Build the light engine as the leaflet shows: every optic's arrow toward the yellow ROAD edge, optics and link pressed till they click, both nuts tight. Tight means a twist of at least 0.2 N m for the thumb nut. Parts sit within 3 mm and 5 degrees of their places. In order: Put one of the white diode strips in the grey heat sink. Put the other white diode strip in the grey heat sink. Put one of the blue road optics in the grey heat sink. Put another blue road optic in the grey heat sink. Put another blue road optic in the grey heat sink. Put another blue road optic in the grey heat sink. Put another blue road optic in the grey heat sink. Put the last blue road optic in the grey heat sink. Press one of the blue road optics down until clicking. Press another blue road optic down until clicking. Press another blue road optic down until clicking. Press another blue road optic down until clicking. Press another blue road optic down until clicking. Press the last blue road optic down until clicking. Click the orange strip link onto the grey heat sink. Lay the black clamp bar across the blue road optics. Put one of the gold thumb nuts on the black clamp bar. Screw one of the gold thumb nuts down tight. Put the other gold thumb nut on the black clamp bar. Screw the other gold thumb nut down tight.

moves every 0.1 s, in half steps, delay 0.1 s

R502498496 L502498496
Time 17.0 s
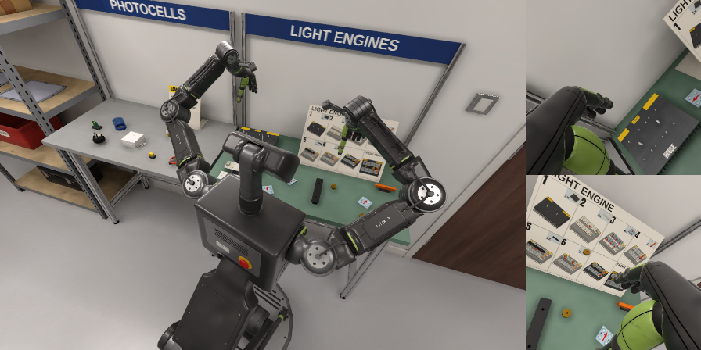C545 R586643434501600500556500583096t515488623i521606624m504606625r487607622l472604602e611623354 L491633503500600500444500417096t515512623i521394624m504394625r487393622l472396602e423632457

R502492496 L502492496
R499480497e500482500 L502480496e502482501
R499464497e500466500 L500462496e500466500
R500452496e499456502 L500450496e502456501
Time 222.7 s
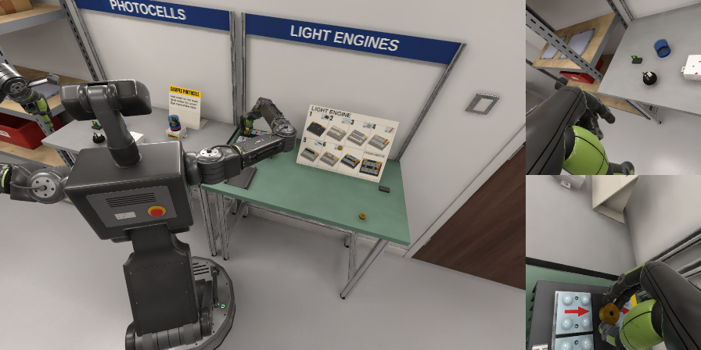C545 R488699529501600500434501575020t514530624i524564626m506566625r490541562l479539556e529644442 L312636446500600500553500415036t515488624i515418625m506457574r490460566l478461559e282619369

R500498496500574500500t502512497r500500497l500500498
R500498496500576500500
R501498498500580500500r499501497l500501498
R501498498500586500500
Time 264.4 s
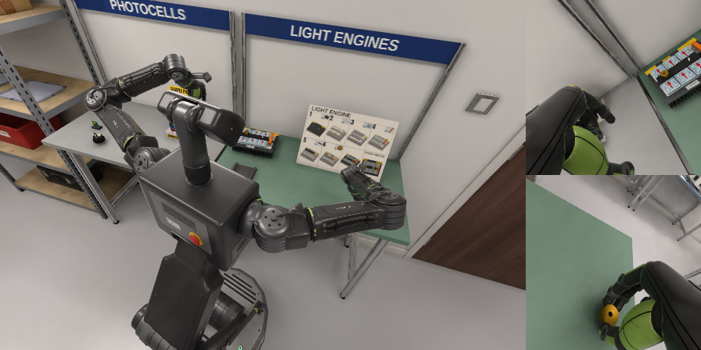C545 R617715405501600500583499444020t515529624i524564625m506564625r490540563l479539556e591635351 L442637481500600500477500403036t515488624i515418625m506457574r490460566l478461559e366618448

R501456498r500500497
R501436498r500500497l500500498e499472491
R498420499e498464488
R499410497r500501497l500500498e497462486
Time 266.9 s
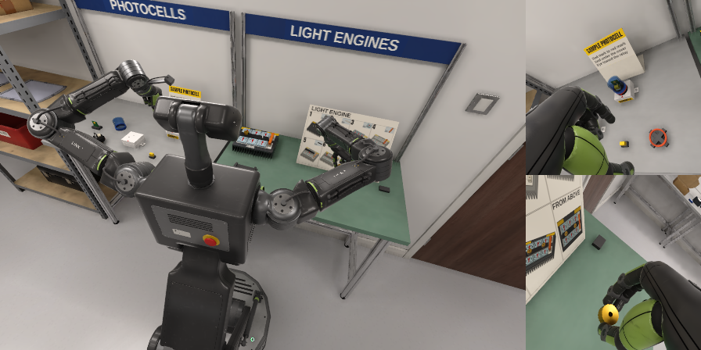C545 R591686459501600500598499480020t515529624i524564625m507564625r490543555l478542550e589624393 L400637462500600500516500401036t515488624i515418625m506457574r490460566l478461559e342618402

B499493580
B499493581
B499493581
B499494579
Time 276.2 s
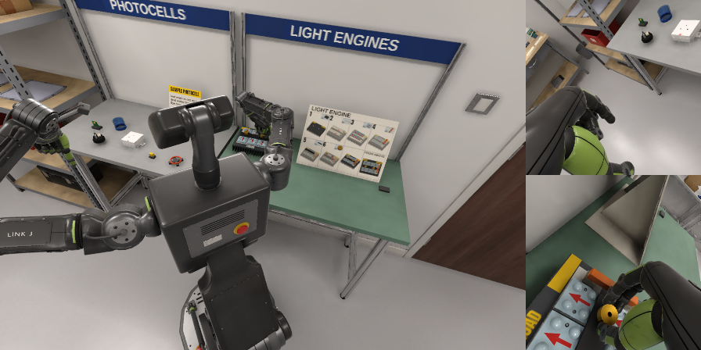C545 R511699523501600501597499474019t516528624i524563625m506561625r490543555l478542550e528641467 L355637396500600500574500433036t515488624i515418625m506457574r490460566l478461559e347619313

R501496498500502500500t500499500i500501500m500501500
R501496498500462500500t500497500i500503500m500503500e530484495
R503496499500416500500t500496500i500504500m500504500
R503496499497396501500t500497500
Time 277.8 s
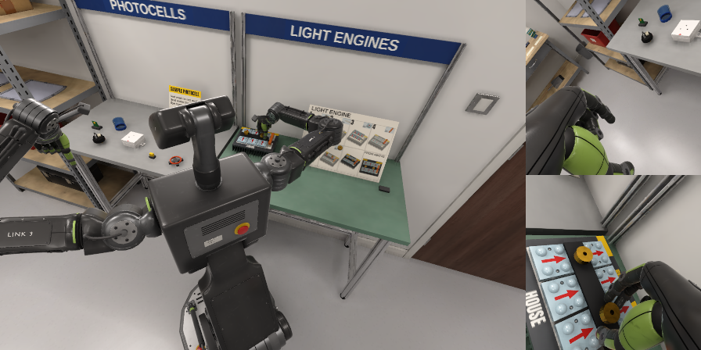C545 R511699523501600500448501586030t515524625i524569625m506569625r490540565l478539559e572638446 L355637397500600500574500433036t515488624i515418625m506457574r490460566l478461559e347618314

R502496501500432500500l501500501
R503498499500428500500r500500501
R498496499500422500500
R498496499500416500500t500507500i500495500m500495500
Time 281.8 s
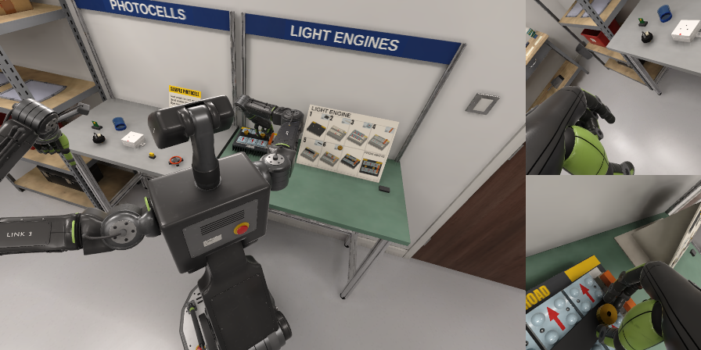C545 R511699523501600501598499522029t517525625i524569625m507568625r490543556l478541551e540641465 L355637396500600500574500433036t515488624i515418625m506457574r490460566l478461559e347618313

R501498498500394500500l500499503
R501498498500394500500r500498507l501498506
R501498498499394502500
R501498498499394502500r500500503l500500503e569496451
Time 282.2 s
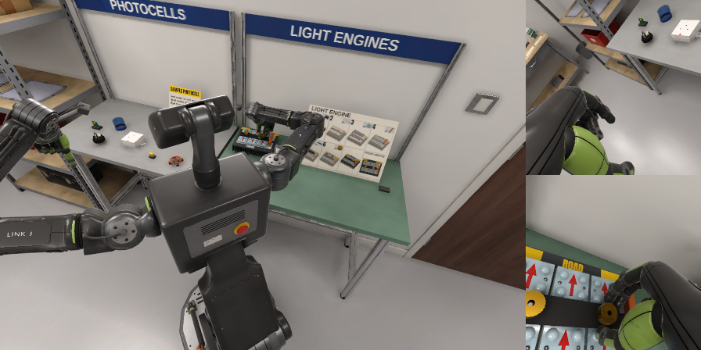C545 R511699523501600500543500590030t516524625i524569625m507569625r490541561l478540555e563640453 L355637396500600500574500433036t515488624i515418625m506457574r490460566l478461559e347618313

R503498499500396500500r500500502l500500502
R503496499501408503500r500500502l500500502
R503498499499422502500l501499502
R500498500499428502500i499500500r500500502
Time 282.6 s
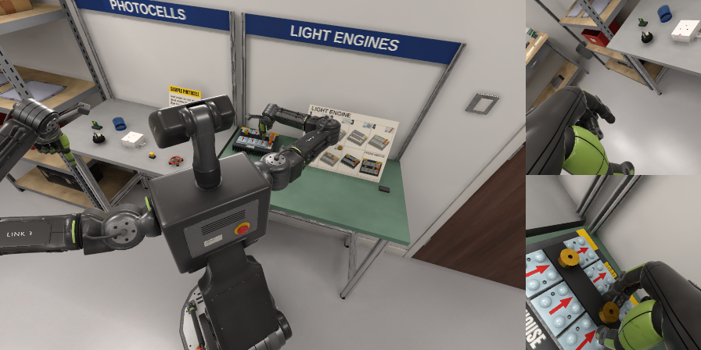C545 R511699522502600500471501596030t516524625i524569625m507569625r490541564l478539558e571639446 L355637396500600500574500433036t515488624i515418625m506457574r490460566l478461559e347618313

R502498501499430502500
R502496501500430500500
R502496501500428500500
R500496500500426500500
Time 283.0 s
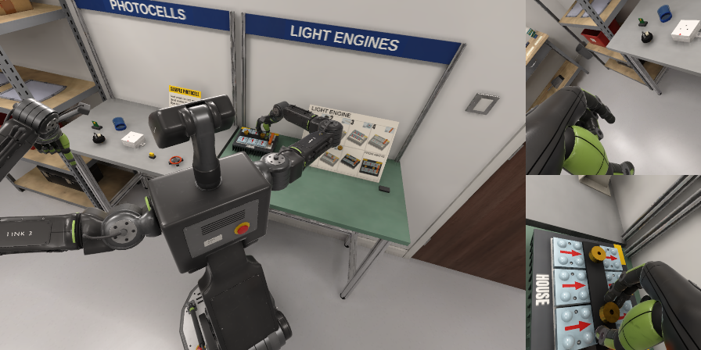C545 R511699523502600500431501573030t516524625i523569625m507569625r490541566l479539559e571640446 L355637396500600500574500433036t515488624i515418625m506457574r490460566l478461559e347618313

R498496499502422501500
R499498497500416500500t499507499i500495500m500495500e449522539
R499498497498406499500
R499496497500418500500i500495500m500495500
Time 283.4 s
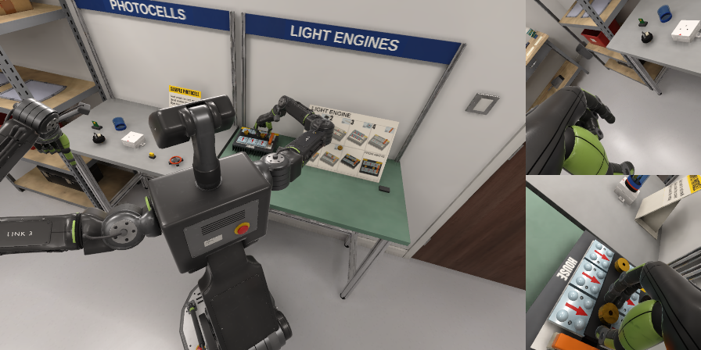C545 R511699523501600500401501513025t515527625i523567625m507567625r490541566l479539559e558645456 L355637397500600500574500433036t515488624i515418625m506457574r490460566l478461559e347619314

R500496496500462500500t500501500i501500500m500501500
R502498496500516500500t500505499i500498499m500498499
R503498497501566498500t500511497i499496498m500496498r500500497l500501498
R503498497500590500500t501514496i499493498m499493497l501500497
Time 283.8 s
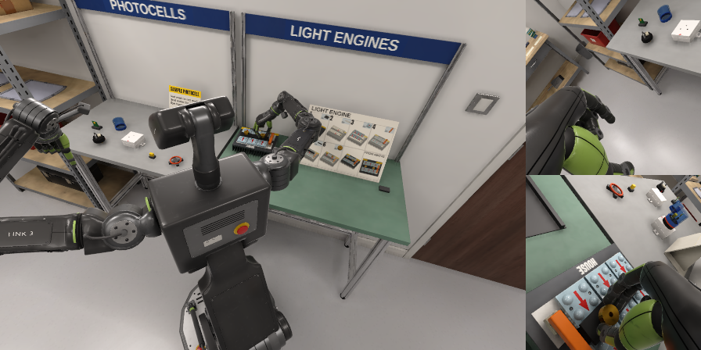C545 R511699523501600500400501493023t515528625i524565625m507566625r490541566l479539559e556645458 L355637397500600500574500433036t515488624i515418625m506457574r490460566l478461559e347619314

R502498496502588501500m499493497r500500497
R501498498502582501500i499493498m499492497r500500497l501501498
R499496497502578501500t503511497l501500498
R499496497502574501500i499493498r500500497l500500498
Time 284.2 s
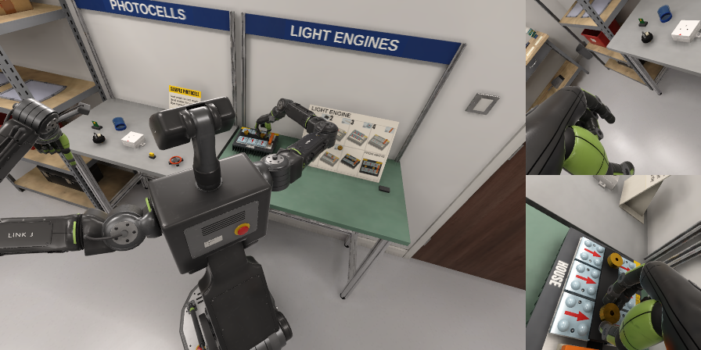C545 R511699523501600500416501554020t514531624i524565625m506566625r490541562l479539556e569643448 L355636396500600500574500433036t515488624i515418625m506457574r490460566l478461559e347619313

R502498496502572501500l500500498e510490491
R502498496502572501500r500501497l500500498
R502496496502574501500
R501496498500580500500r500501497l500501498
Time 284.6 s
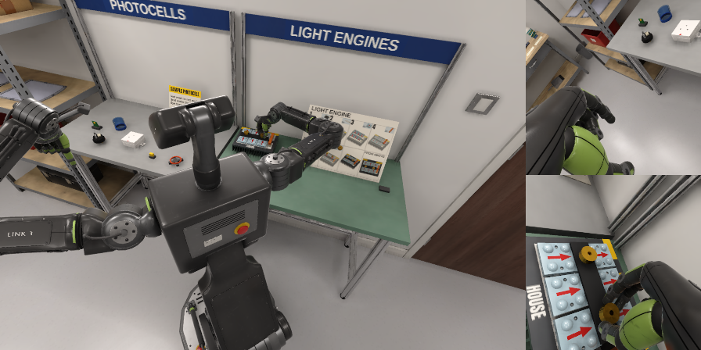C545 R511699523501600500457500590019t515531624i524565625m506565625r490541559l479540554e572641445 L355636397500600500574500433036t515488624i515418625m506457574r490460566l478461559e347618313

R501498498500590500500
R501498498500600500500
R501496498501604498500i498492498r500501499l500501499
R501496498501604498500
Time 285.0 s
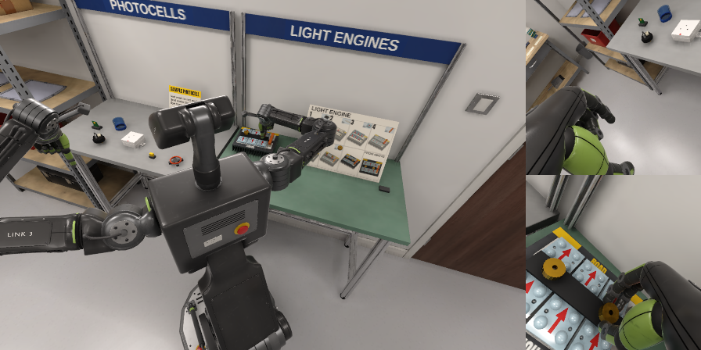C545 R511699523500600500522500597019t516531624i524565625m506564625r490541557l478541552e565643451 L355637396500600500574500433036t515488624i515418625m506457574r490460566l478461559e347618313

R501496498500604500500e421504547
R503496497500604500500
R503496497501604498500m501495498r500501499
R502498496501604498500
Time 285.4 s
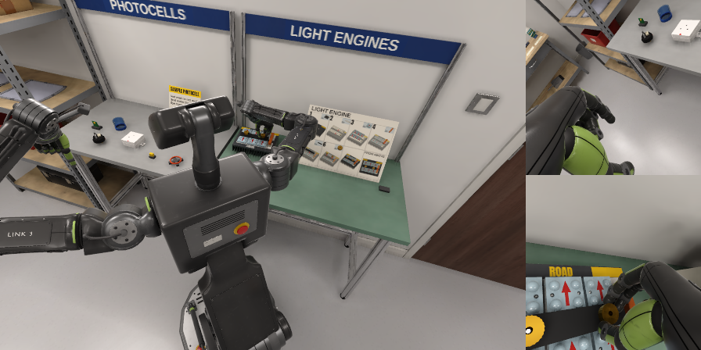C545 R511699523500600500585500553019t516530624i524564625m506564624r490542556l478541551e549645461 L355637397500600500574500433036t515488624i515418625m506457574r490460566l478461559e347619313

R502498496501602498500e408496526
R502496496500588500500e420478520
R503496497500550500500
R503496497500516500500t500513496m499496499
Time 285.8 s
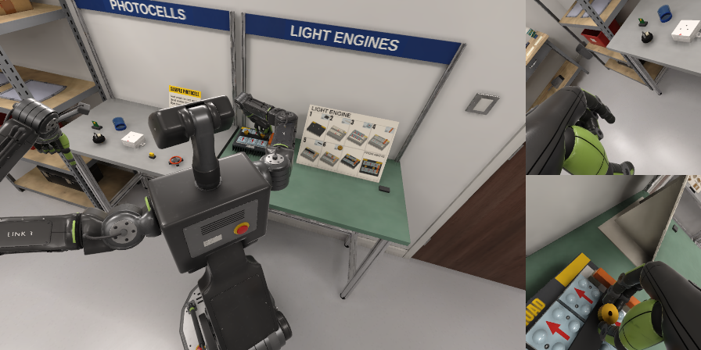C545 R510699523500600500597500477019t516530624i524564625m507564624r490543556l478541551e529644467 L355637397500600500574500433036t515488624i515418625m506457574r490460566l478461559e347619313

hold
hold
R504496495500504500500t500509498i499496499m500497499
R502498494501502498500t500502500i500499500m501500500
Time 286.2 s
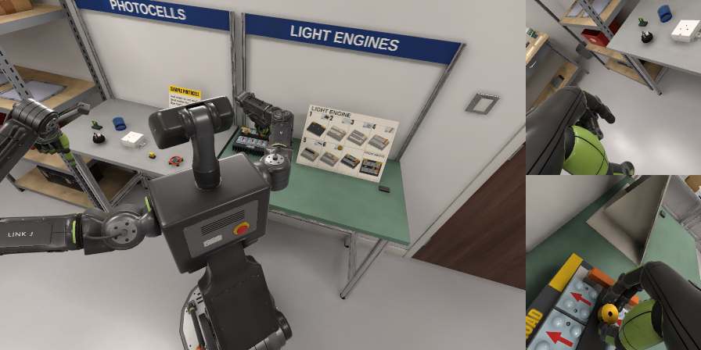C545 R510699523500600500597500474020t516529624i524564625m506563625r490543556l478541551e528644467 L355637396500600500574500433036t515488624i515418625m506457574r490460566l478461559e347619313

R502498496500462500500t500499500i500502500m500502500e530488495
R503498497500418500500t500497500i500504500m500504500
R503498497500396500500m500504500
R503498497498392499500
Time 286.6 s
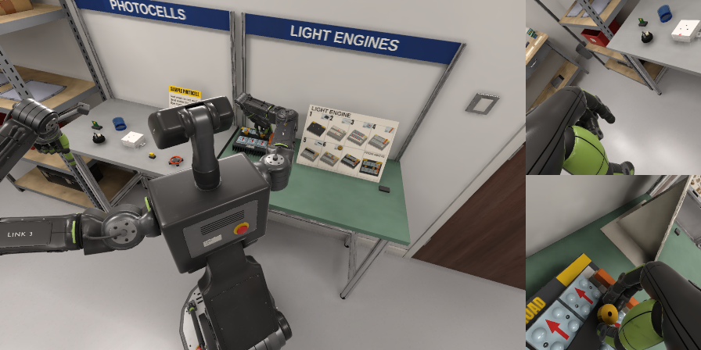C545 R511699523501600501599499511025t516526624i524567625m506566625r490543556l478541551e540641465 L355637396500600500574500433036t515488624i515418625m506457574r490460566l478461559e347619313

R503498499498394499500t500499500i500501500r500499502l500499501e587488465
R500498500499394502500i500501500m500501500l501498503
R499498497499394502500t499499500r500498506l501498505
R502500496500394500500r500499504
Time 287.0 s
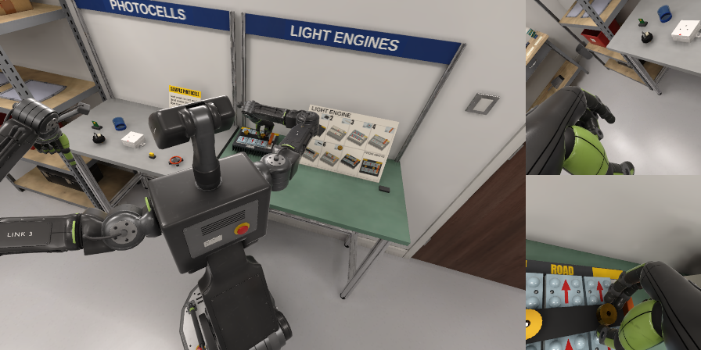C545 R511699523501600500560500580028t516525624i524568625m506568625r490542557l478540553e559640456 L355637396500600500574500433036t515488624i515418625m506457574r490460566l478461559e347618313

R501498498500394500500r500497504e569496451
R501498498499396502500r500498503l500500502
R501496498499408502500r500499503
R503498499499422502500l500500502
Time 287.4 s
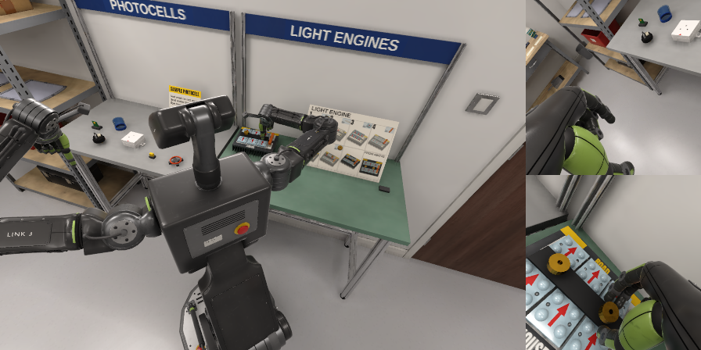C545 R511699522502600500486501599030t515525624i524569625m506569625r490539563l479539557e571639447 L355637396500600500574500433036t515488624i515418625m506457574r490460566l478461559e347618313

R500498500499428502500
R502496501501428503500r500501501l500500502
R502496501502430501500r500501501
R502496501500430500500
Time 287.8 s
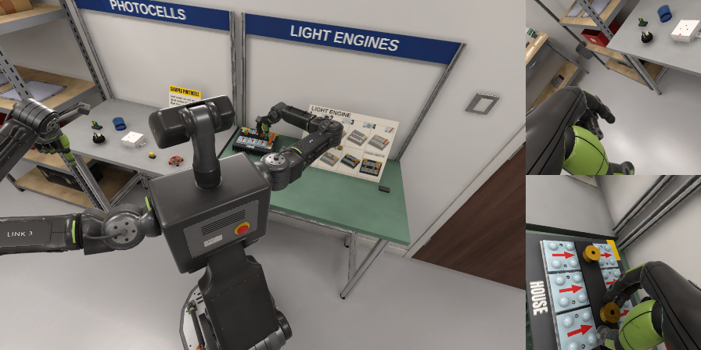C545 R511699523501600500441501581030t515525624i524569625m506569625r490540564l478539558e572640446 L355637397500600500574500433036t515488624i515418625m506457574r490460566l478461559e347618313

R500496500500426500500r500500501
R498496499500422500500
R499498497500414500500t500505500i500496500m500496500
R499498497500404500500
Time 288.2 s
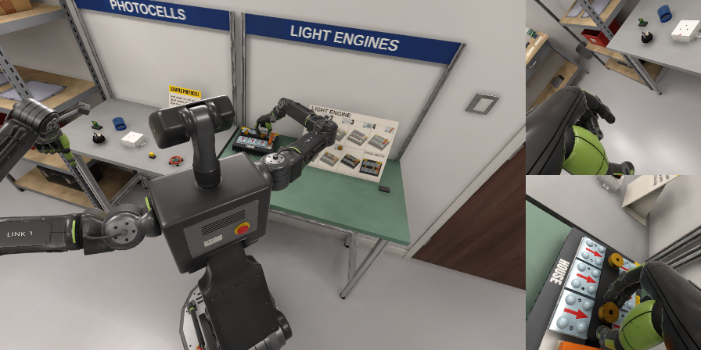C545 R511699523501600500405501530029t515525624i524569625m506569625r490540566l478539559e563643453 L355637397500600500574500433036t515488624i515418625m506457574r490460566l478461559e347618313

R499498497500420500500t500505500i500496500m500496500
Rt500504500i500501500m500501500
R502498496501516498500t500505499i499499500m500499500
R503498497501566498500t501510497i499496499m500497499r500500498l501500498
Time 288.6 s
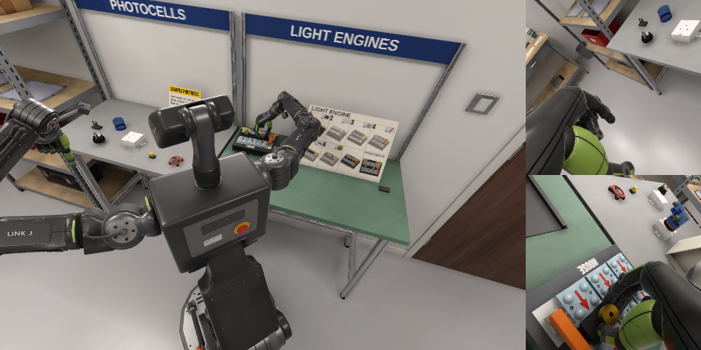C545 R511699523501600500401501489023t515528625i524566625m506566625r490540566l478539559e556645458 L355637397500600500574500433036t515488624i515418625m506457574r490460566l478461559e347618313

R502498496500590500500t501514495i499493498m500493497r500500497
R502498496501588503500t502513496l501501497
R501498498502582501500i499492498m500492497r500500497
R499496497502578501500t503512497r500500497l501500498
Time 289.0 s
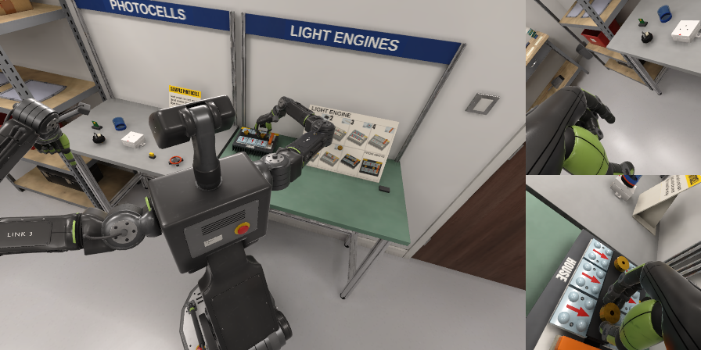C545 R511699523501600500412501548020t514531624i524565625m506566625r491540563l479540557e569642448 L355636396500600500574500433036t515488624i515418625m506457574r490460566l478461559e347618313

R499496497502574501500l500500498
R502498496502570501500r499500497l500500498
R502498496502572501500
R502496496502576501500r500501497l500501498
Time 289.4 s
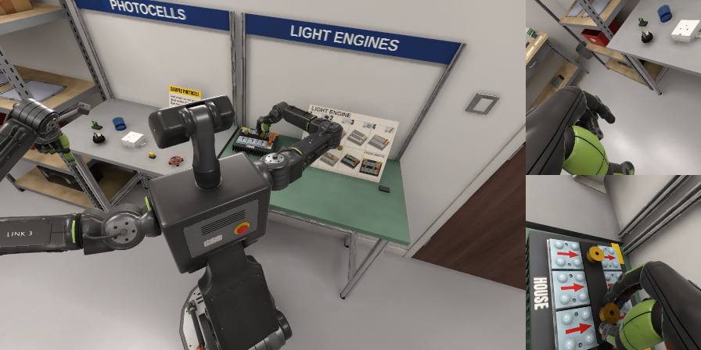C545 R511699523501600500445501583020t514531624i524565625m507566625r490540560l479540555e572641445 L355637397500600500574500433036t515488624i515418625m506457574r490460566l478461559e347618313

R501496498500580500500
R501498498500590500500
R501496498500600500500t503512497r499501499l500501498
R501496498500604500500
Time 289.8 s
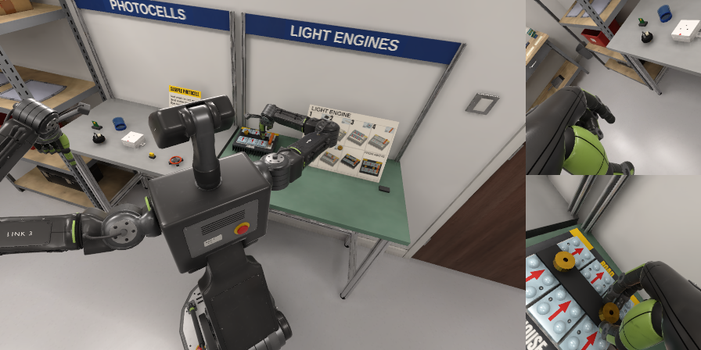C545 R511699523500600500513500599020t515531624i524565625m507566625r491541557l479541553e565643451 L355637396500600500574500433036t515488624i515418625m506457574r490460566l478461559e347618313

R501496498500604500500
R503496499501604498500t502510497i499494498m499495498r500501499e418502550
R503496499501604498500t502509498i499495499m499496499
R503496497501604498500r500501499
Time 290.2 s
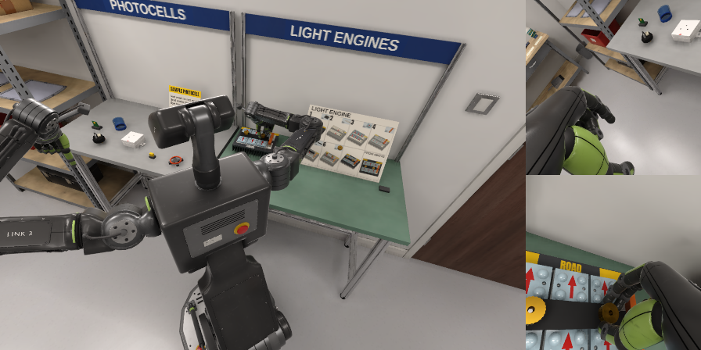C545 R511699523500600500579500561020t516530624i524565625m506564624r490542556l478542551e549644461 L355637396500600500574500433036t515488624i515418625m506457574r490460566l478461559e347619313

R503498497500604500500r500501499
R502500496500602500500m500498499e408500528
R502498496501590498500t501512496e414484522
R503496497501552498500t501513496i499494498m500497499
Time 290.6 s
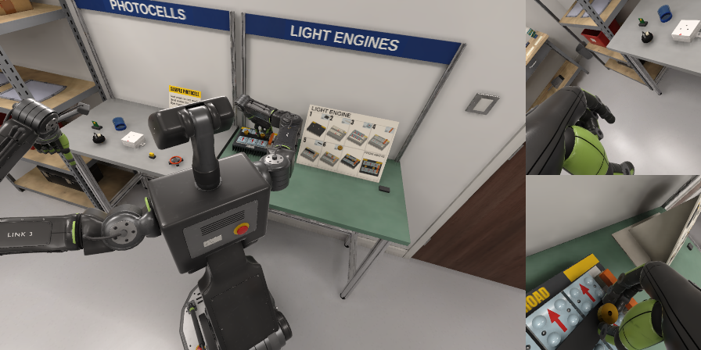C545 R510699523500600500599500489020t516529625i524565625m506563624r490543556l478542551e530644467 L355637397500600500574500433036t515488624i515418625m506457574r490460566l478461559e347618313

Rt501514496
Ri498493498
Rt501514496
R503498497500500500500t501509498i499496499m500498499
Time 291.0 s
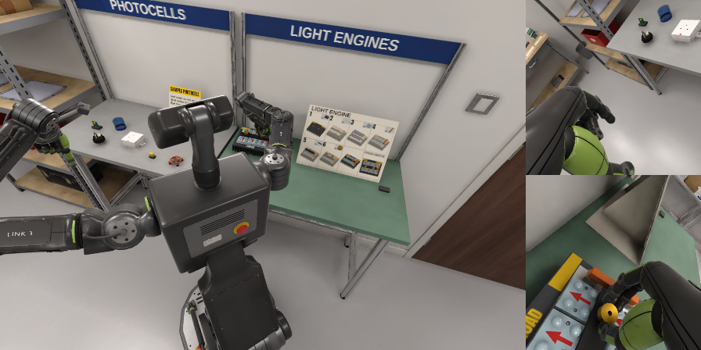C545 R510699523501600500597499474020t516529624i524564625m506563624r490543556l478542551e528644467 L355637396500600500574500433036t515488624i515418625m506457574r490460566l478461559e347619313

R503498497500506500500t500502500i500499500m500499500
R503498497500496500500t500499500i501502500m500502500e503492497
R503498497500452500500t500497500i500504500m500504500e543484492
R504498500500410500500i500504500m500505500
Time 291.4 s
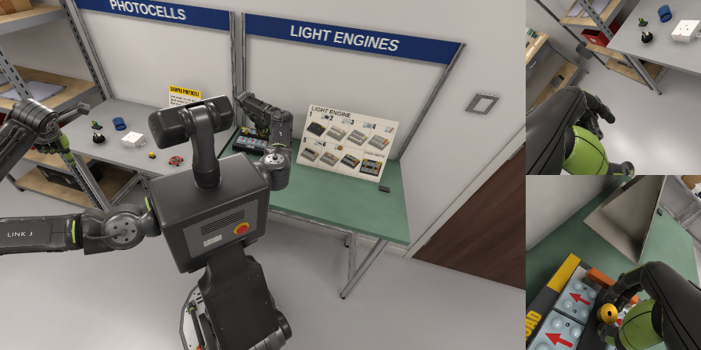C545 R510699523501600500598499478023t516527625i524566625m506564624r490543556l478542551e531642467 L355637396500600500574500433036t515488624i515418625m506457574r490460566l478461559e347618313

R505498498497394501500t500498500m500503500
R503498499497394501500
R501498498500394500500e587486465
R499498497500394500500r500499502l500499501
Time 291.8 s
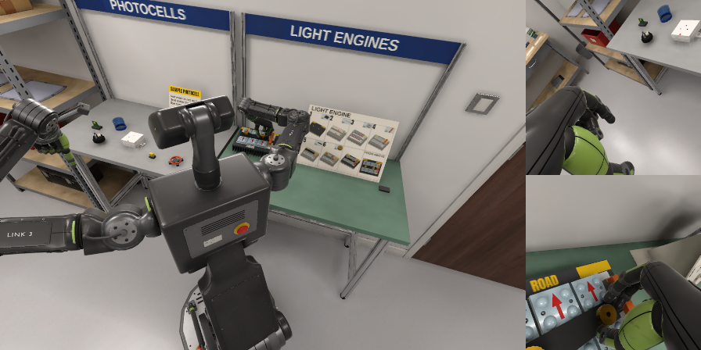C545 R511699523501600500589499545028t515525625i524569625m506568624r490543556l478542551e546641463 L355637396500600500574500433036t515488624i515418625m506457574r490460566l478461559e347618313

R499498497499394502500t500499500m500501501r500499504l500499504
R501498498499396502500l500499503
R503498499500396500500m501501501r500499506l501499505
R503498499500398500500l500500503
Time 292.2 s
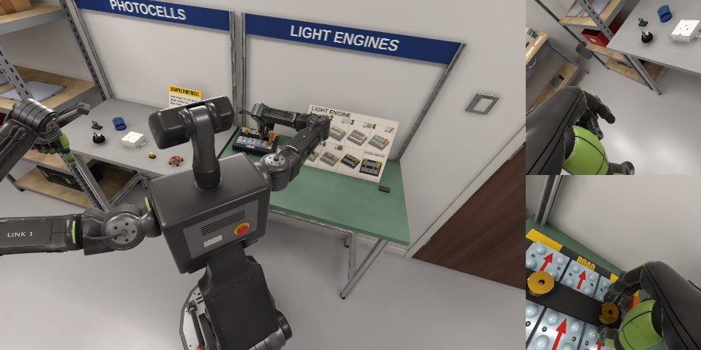C545 R511699523501600500520500598030t515525625i524569625m506569625r490542559l478540554e567640450 L355637396500600500574500433036t515488624i515418625m506457574r490460566l478461559e347618313

R501498498499410502500r500500503l500500503
R500498500499422502500r500500502l500500502e520496483
R502498501499428502500r500500502
R502496501501430503500
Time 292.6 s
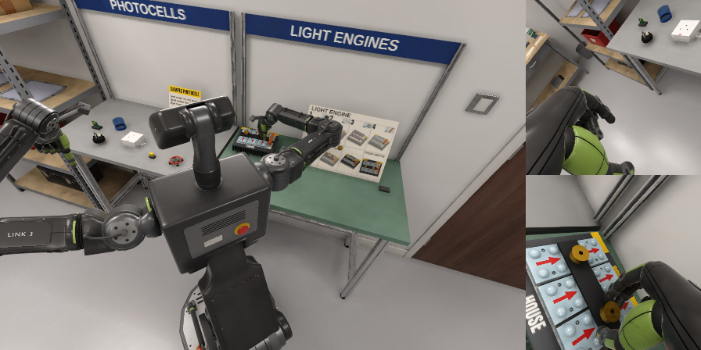C545 R511700522502600500456501590030t515524625i524569625m507569626r490541564l478540558e572640446 L355636396500600500574500433036t515488624i515418625m506457574r490460566l478461559e347618313

R502496501502430501500r500499501l501500501
R502496501500428500500r500499501
R500496500500424500500l500499501
R498496499500422500500t500502500i499498500m500498500l500499501
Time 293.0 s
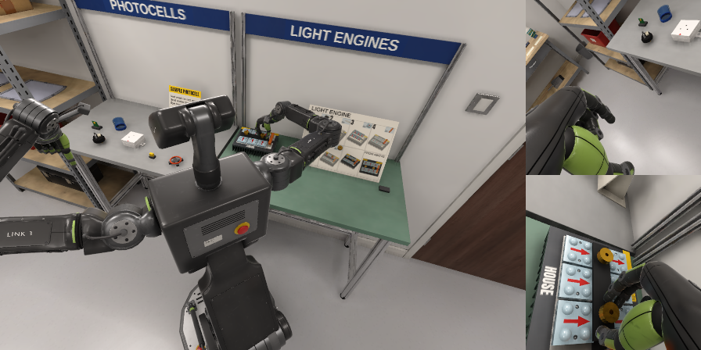C545 R511699523501600500416501554030t515524625i524569625m507569626r490540566l479540559e568641449 L355637396500600500574500433036t515488624i515418625m506457574r490460566l478461559e347618313

R499498497500414500500t500506500i499495500m500494500e442526545
R499498497498404499500i500495500
R498498495498426499500t500506500i500494500m500499500
R500496496500474500500t500501500i500498500m500498499
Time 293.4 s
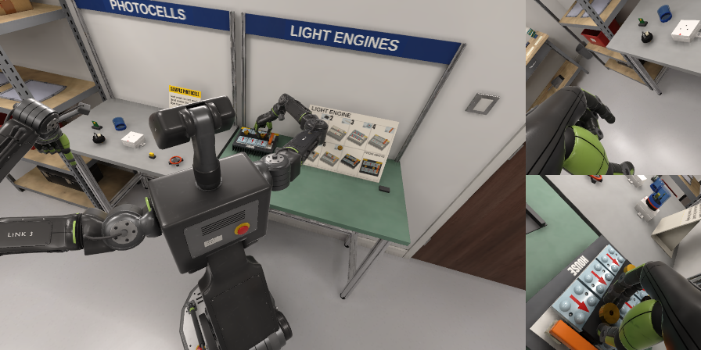C545 R511699523501600500400501499023t515528625i524566626m507566626r490540566l479539560e557645457 L355637396500600500574500433036t515488624i515418625m506457574r490460566l478461559e347618314

R503498497500528500500t500507498i499498499m500497498l500500499
R503498497501572498500t500512496i499496498m500493497r500500497l501500497
R503498497503590499500
R503498497504588502500t501511497i499495499r500500497
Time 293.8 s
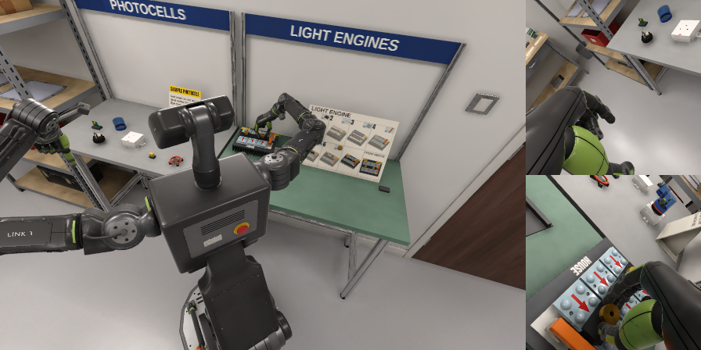C545 R511699523502600500402502521020t515530624i524565625m507566625r490540564l479539558e565645452 L355636396500600500574500433036t515488624i515418625m506457574r490460566l478461559e347618313

R501496498501582503500t501512496i499493498m499491497r500500497l501501497
R501496498501578503500t502512496
R502498496502574501500r500500497e520484484
R502498496502572501500r500500497l500500498
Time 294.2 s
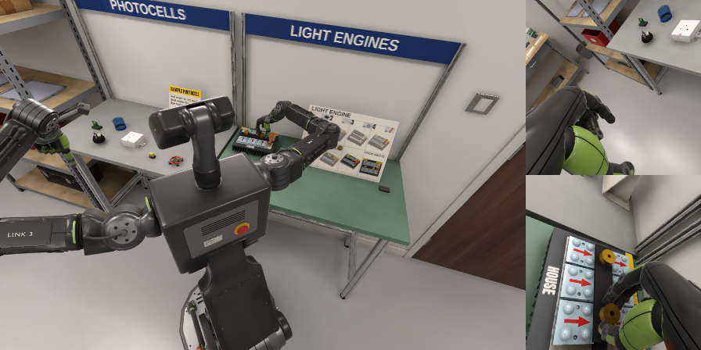C545 R511700523501600500427501568020t515530624i524564625m506565625r490540561l479540555e571643446 L355637396500600500574500433036t515488624i515418625m506457574r490460566l478461559e347618313

R502498496500572500500
R502496496500576500500t501512497r500501497l500500498
R502496496501582498500
R502496496501592498500
